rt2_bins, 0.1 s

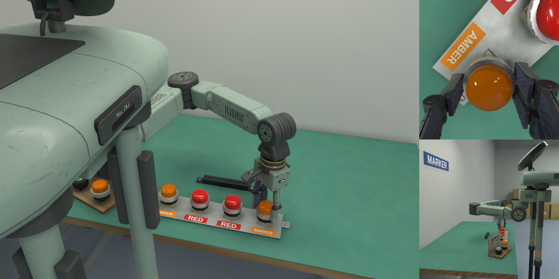R 366 -378 53, 0 0 -100, 74 68 0, 53. Base. Camera -377 -400 716, 83 20 -52, 24 -97 1

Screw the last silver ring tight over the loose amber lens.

0 128 128 128 127 128 87 161 128 128 128
